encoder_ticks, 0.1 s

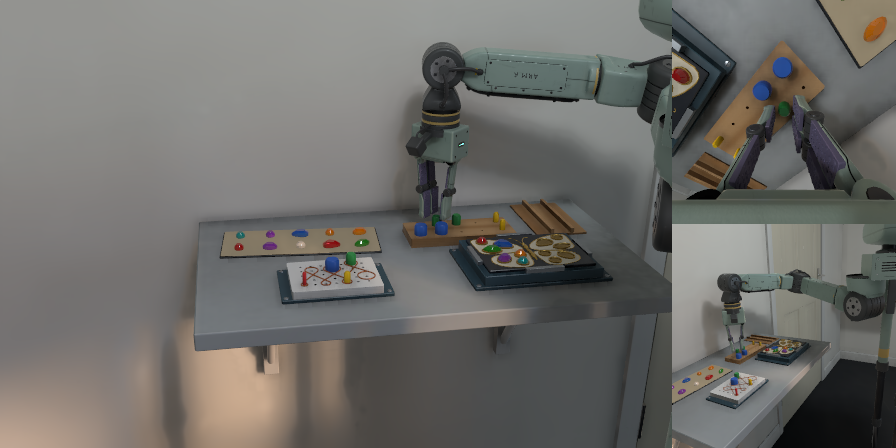R joints 49 100 -83 104 -79 94 -55, 713 33 50, 0 0 -100, 93 36 0, 21. Torso joints 580. Camera -326 804 537, 81 -45 -37, -48 -87 -1
2608,3181,1103,3234,1150,3121,1422,21,580

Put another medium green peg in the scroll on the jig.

2608,3175,1094,3239,1142,3113,1424,21,580
